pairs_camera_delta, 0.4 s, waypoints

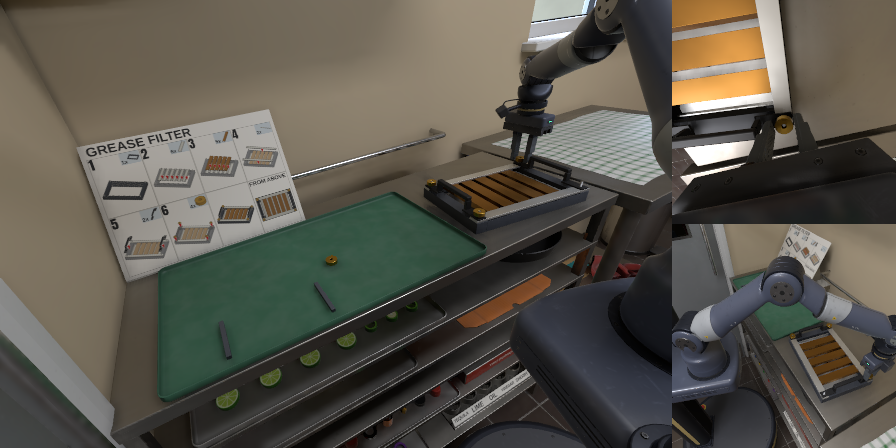R 530 -194 900, 10 85 52, -47 -42 78, 29. Base. Camera 417, -10 -85 -52

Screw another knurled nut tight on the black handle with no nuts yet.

position x=+0 y=-1 z=+1 rotation rx=-3.6 ry=-28.7 rz=-17.7 | base forward=+0 left=+0 turn_left=+0.0
